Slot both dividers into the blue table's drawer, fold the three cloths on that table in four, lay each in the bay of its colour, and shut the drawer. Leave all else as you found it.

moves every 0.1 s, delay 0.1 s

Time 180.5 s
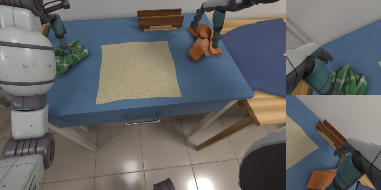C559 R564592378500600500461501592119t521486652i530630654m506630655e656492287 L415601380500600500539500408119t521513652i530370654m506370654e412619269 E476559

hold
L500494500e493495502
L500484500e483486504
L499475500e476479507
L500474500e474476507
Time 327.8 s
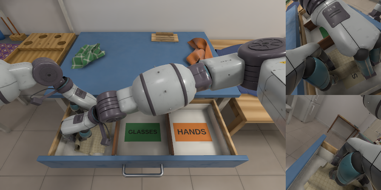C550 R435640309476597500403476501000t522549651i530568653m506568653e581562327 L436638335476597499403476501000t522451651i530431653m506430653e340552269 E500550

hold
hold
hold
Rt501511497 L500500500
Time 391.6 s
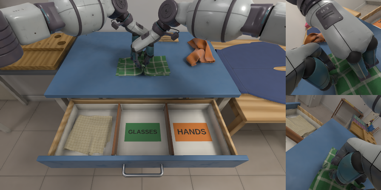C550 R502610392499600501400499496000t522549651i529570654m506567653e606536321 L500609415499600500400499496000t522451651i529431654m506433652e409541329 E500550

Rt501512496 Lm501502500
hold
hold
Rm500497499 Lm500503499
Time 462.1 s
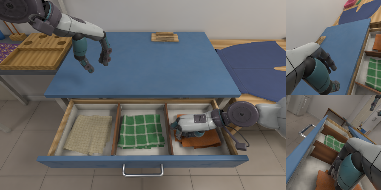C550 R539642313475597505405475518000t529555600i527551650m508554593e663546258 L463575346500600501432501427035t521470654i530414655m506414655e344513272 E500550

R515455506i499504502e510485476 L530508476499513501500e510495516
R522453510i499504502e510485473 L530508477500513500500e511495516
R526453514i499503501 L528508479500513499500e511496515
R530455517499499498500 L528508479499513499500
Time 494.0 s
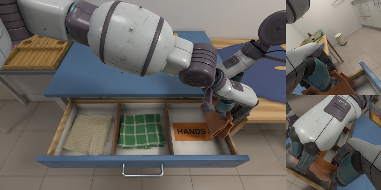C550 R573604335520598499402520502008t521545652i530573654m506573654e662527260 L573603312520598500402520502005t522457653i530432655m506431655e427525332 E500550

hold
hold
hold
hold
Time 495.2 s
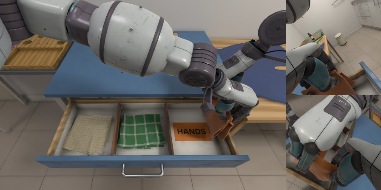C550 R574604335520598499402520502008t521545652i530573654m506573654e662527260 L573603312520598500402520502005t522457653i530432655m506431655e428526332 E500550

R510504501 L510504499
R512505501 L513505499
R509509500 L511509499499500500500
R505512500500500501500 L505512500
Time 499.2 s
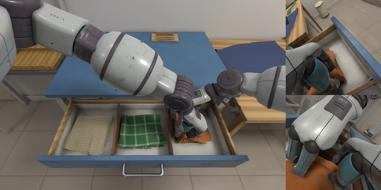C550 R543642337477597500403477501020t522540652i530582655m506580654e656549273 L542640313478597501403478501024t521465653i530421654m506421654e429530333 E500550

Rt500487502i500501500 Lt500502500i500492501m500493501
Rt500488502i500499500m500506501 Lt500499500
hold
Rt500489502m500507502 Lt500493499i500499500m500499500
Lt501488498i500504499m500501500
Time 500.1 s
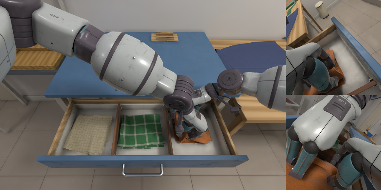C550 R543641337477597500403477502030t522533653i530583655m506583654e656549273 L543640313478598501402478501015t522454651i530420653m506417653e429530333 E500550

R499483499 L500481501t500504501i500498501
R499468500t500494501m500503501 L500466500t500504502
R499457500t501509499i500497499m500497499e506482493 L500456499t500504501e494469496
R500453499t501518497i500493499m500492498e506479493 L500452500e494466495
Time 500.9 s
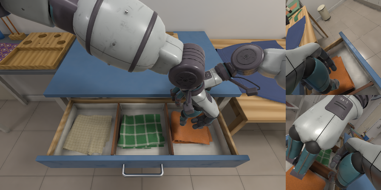C550 R543614336478597501403478502014t523543651i530576653m506579653e659537267 L542612313478598501402478501028t521465653i530417655m506416655e424511329 E500550

R517466497500510500500 L465466513500491498500e454482482
R521475496500513500500 L454475516501489498500e445488478
R524481496500514501500 L449482518501487498500e441491474
R525484496500515501500 L448484519501486497500e442496471
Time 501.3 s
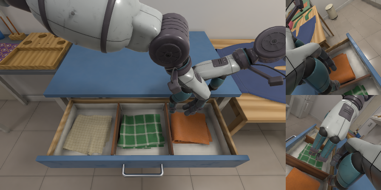C550 R549600335478597504404477514029t522533653i530583655m506583654e664533256 L529598318481598500402481489030t521467653i530416655m506416655e406503322 E500550

R525487496500515501500 L448485520501486497500e443498468
R524488497500515500500 L448483520501486497500e445499465
R522491496500516500500 L448484520501486497500e449501463
R520492496500517500500 L449483521502485497500e451501461
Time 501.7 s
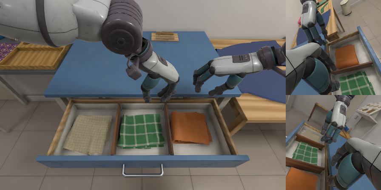C550 R559594333478597509409476534030t522533653i530583655m506583654e669534240 L508592326486599498406486470030t521467653i530416655m506416655e381502310 E500550

R519496495500517501500 L450483522502484497500e456504461
R518499495501517500500 L450481523502484497500e460504460
R517503495501518500500 L451482523501484497500e462505460
R515504495501519500500 L451481524502483497500e466507461
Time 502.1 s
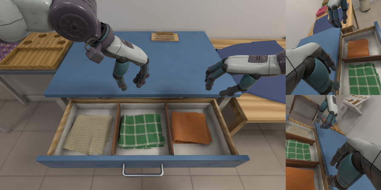C550 R567592332480597514420475555030t522533653i530583655m506583654e671537226 L488584335492600498414492450030t521467653i530416655m506416655e362504293 E500550

R514505495501519500500 L451481524502483497500e469508462
R513504495501518500500 L454482523502484497500e473509465
R512503496500516501500 L460484520502486497500e479514472
R509503498500511501500 L471489514501490499500e483518481
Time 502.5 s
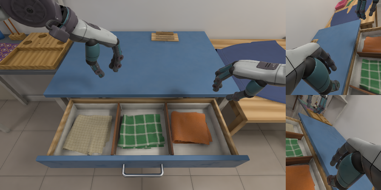C550 R573594330484597520437475574030t522533653i530583655m506583654e672540215 L468577345498600499428498431030t521467653i530416655m506416655e348508277 E500550

R504502499500505500500 L485495507501495500500
hold
hold
hold
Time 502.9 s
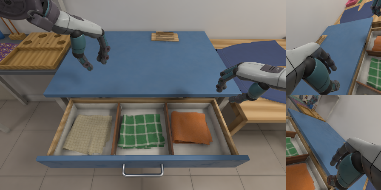C550 R575594329485597521445474580030t522533653i530583655m506583654e672541212 L461574349500600500435500424030t521467653i530416655m506416655e344512272 E500550

hold
hold
B494500500
B483500500
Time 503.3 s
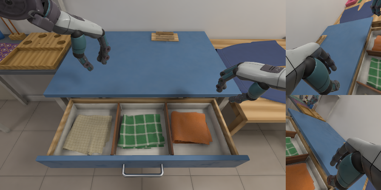C550 R575594329485597521445474580030t522533653i530583655m506583654e672541212 L461574349500600500434500424030t521467653i530416655m506416655e344512272 E500550

B469501499
B457501499
B446501499
R500498497501501500500 B439501499
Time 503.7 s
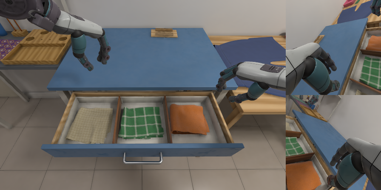C550 R575594329485597521445475580030t522533653i530583655m506583654e672541212 L461574349500600500434500425030t521467653i530416655m506416655e344512272 E500550

L500499499500500500500 B434501499
B433501499
B434501499
B438502498
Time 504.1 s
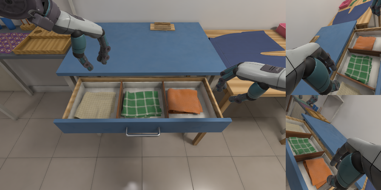C550 R575594329486597522446474580030t522533653i530583655m506583654e672541215 L461574349500600500434500425030t521467653i530416655m506416655e344512276 E500550

B445502498
B454501499
L500502503 B466500500
B480500500
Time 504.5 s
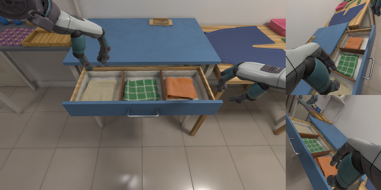C550 R575594329486596522446474580030t522533653i530583655m506583654e672541215 L461573349500600500434500424030t521467653i530416655m506416655e344512275 E500550

hold
hold
hold
hold
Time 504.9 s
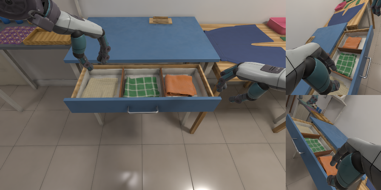C550 R575594329486597522446474580030t522533653i530583655m506583654e672541211 L461574349500600500434500424030t521467653i530416655m506416655e344512272 E500550

hold
hold
hold
hold
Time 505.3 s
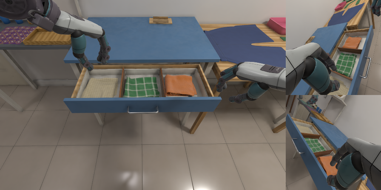C550 R575594329486597522446474580030t522533653i530583655m506583654e672541212 L461573349500600500434500425030t521467653i530416655m506416655e344512273 E500550

hold
hold
R495509501504503502500i500498499m500499500
R489519502507507503500t500504500i500494499m500496500
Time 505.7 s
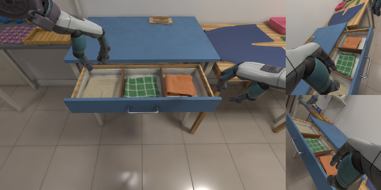C550 R575594329486596522446474580030t522533653i530583655m506583654e672541212 L461574349500600500434500425030t521467653i530416655m506416655e344512272 E500550

R486524502509508504500i500495500m500495500
R486521502509507504500i500496500m500495500
R487520502508506504500t500503500i500496500m500495500
R487519501508506503500t500503500i500495500m500495500
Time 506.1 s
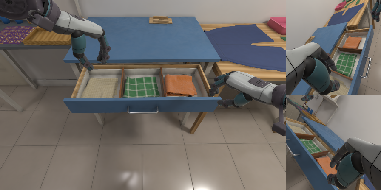C550 R570603331484593534456462581020t522537653i530577654m506578655e672541213 L461574349500600500434500425030t521467653i530416655m506416655e344512272 E500550

R487520502508507503500t500503500m500495500
R486520502509507504500t499503500i500495500m500495500
R486520502509506504500t499503500i500495500m500495500
R485521502509506504500t500503500i500495500m500495500
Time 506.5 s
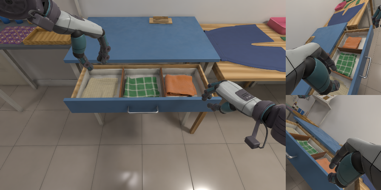C550 R565611332484587546466451580010t521541653i530571655m506571655e671541221 L461574349500600500434500425030t521467653i530416655m506416655e344512272 E500550

R484523503510508504500t500504500i500495500m500495500
R482525503510509504500t500504500i500495500m500495500
R479527503512509505500t500504501m500497500
R476531503514510505500t500504501
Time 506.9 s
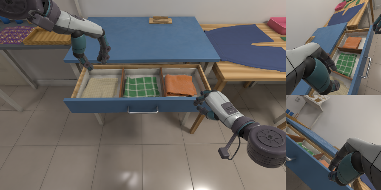C550 R558620334485580559478440576000t521545653i530565655m506565655e669544238 L461574349499600500434500425030t521467653i530416655m506416655e344512272 E500550

R474533502515511504500t500505500
R473533502516512503500t500503499i500498499m500499499
R473533502516512503500t501507498i500496499m500498499
R473533502516511502500t501514495i499491496m500496498e451562550
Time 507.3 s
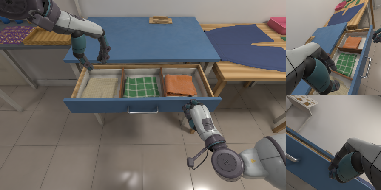C550 R549633336491565576492424564000t521549653i530564655m506564654e658560264 L461574349499600500434500425030t521467653i530416655m506416655e344512272 E500550

R475527507514510501500t501506498i500496498m500499499e456555536
R479519515510508501500t501502499i500498499m500501500e467544520
R486510524505505500500t501501499e479527510
R491504531e488509510
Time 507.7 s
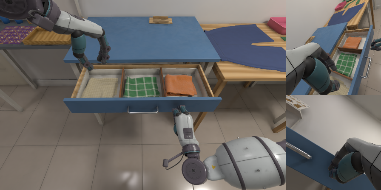C550 R540642340499551586501414551000t521550653i530565655m506563653e642582279 L461574349500600500434500425030t521467653i530416655m506416655e344512272 E500550

R496500538i500498499e492497512
R498499546e492492514
R499500551t501503499e492491515
R499499552e491491516
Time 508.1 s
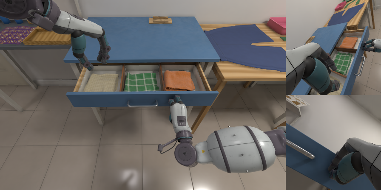C550 R538643356501550587500413550000t521548653i530562654m506563653e637584284 L461573349499600500434500425030t521467653i530416655m506416655e344512273 E500550

R499499551e490493515
R500499550e489493515
R500499550i500501501e488494516
R500500549e487495516
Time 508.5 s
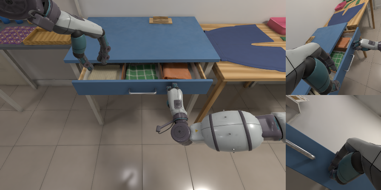C550 R538643377501550587500413550000t521548653i530563654m506563653e633581290 L461574349499600500434500425030t521467653i530416655m506416655e344512273 E500550

R499499550t500502499e486495516
R499499550e485495516
R499499543e486497514
R500499534e489498511
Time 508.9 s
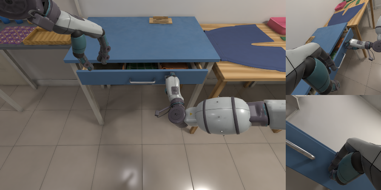C550 R539642397500550586500414550000t520548652i530562654m506563653e627579297 L461574349499600500434500425030t521467653i530416655m506416655e344512272 E500550

R500500525e491499508
R500500520e493499506
R500500517e494499505
R500500516e494499505
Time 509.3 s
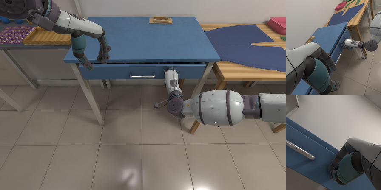C550 R539642407500550586500414550000t520548652i530562654m506563654e623579300 L461573349500600500434500425030t521467653i530416655m506416655e344512272 E500550

R500500517e493499506
R499500517
R500500513
R500500506
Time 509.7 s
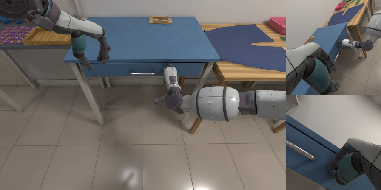C550 R539642413500550586501414550000t520547652i530561654m506562653e621578303 L461573349500600500434500425030t521467653i530416655m506416655e344512272 E500550

hold
hold
R501500491t501503499i501504501
R503499476t501495500i501512502m500510502e512498491
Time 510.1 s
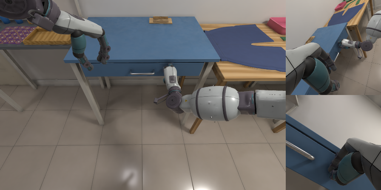C550 R539642413500550587501413550000t520547652i530561654m506562653e620578303 L461573349500600500434500425030t521467653i530416655m506416655e344512273 E500550

R505496460t500481501i501520502m500515501e520496486
R507490453499500500500t500474501i500527501m500528501e525493482
R510483452496500500500i499520499m500522500e530487479
R513474457494500500500i499512499m500514500e533480477
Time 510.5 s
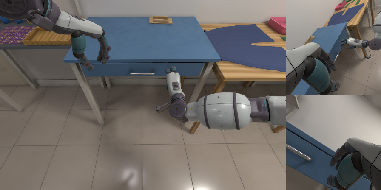C550 R541639397501551586500414551038t520527653i531587656m506585655e628577297 L461574349500600500434500425030t521467653i530416655m506416655e344512272 E500550

R515467462492500500500t501497500e535473476
R517465466491500500500e534470475
R515466471492500500500e529472477
R512472477493500499500t500501500i500499500e523478480
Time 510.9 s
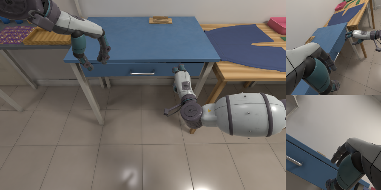C550 R546627382500560580501420560052t521522653i530594655m506593654e641567288 L461574349500600500434500425030t521467653i530416655m506416655e344512272 E500550

R507484486e513487488
hold
hold
hold
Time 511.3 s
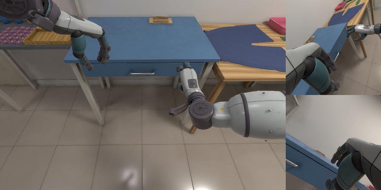C550 R549621377501564577500423564050t521522653i530593655m506593654e647561283 L461574349500600500434500425030t521467653i530416655m506416655e344512272 E500550

hold
hold
hold
hold
hold
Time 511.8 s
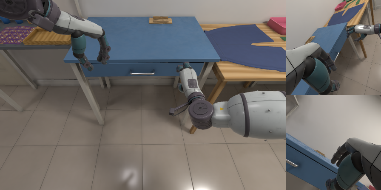C550 R549621377501564577500423564050t521522653i530593655m506593654e647561283 L461574349500600500434500425030t521467653i530416655m506416655e344512272 E500550

hold
hold
hold
hold
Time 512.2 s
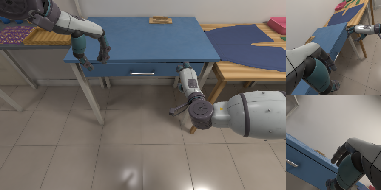C550 R549621377501564577500423564050t521522653i530593655m506593654e647561283 L461574349500600500434500425030t521467653i530416655m506416655e344512272 E500550

hold
hold
hold
hold
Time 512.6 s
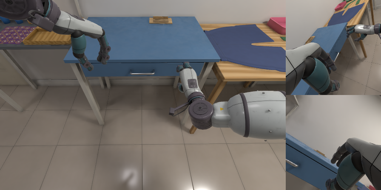C550 R549621377501564577500423564050t521522653i530593655m506593654e647561283 L461574349500600500434500425030t521467653i530416655m506416655e344512272 E500550

done
